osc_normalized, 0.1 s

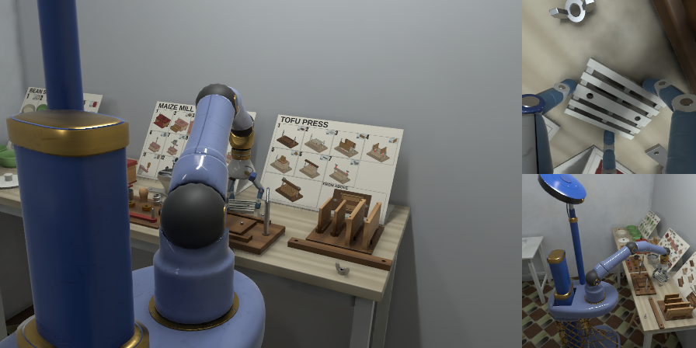R 604 286 864, 0 1 -100, -48 88 1, 102, tips 0 -57 147, 52 30 147, -52 30 147. Base. Camera -472 -459 1363, 81 50 -29, 54 -84 4

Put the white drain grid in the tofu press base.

[-0.001, 0.001, 0.006, 0.000, 0.000, 0.000, -0.18, 0.000, 0.006, -0.002, -0.008, -0.003, -0.002, 0.009, -0.003, -0.002, 0.000, 0.000, 0.000]
